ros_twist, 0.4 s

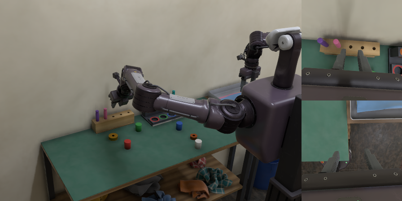R 469 -248 192, 0 0 -100, 12 -99 0, 60. L 668 408 146, 57 2 -82, 4 -100 0, 28. Base. Camera -765 1017 1038, 76 -43 -49, -47 -88 4

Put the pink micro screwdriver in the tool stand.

right_twist: {linear: {x: 0.000, y: 0.001, z: 0.000}, angular: {x: 0.00, y: 0.00, z: 0.00}}
right_gripper: {position: 0.060}
left_twist: {linear: {x: 0.032, y: 0.111, z: -0.055}, angular: {x: -0.01, y: 0.00, z: 0.00}}
left_gripper: {position: 0.028}
cmd_vel: {linear: {x: 0.000, y: 0.000}, angular: {z: 0.000}}
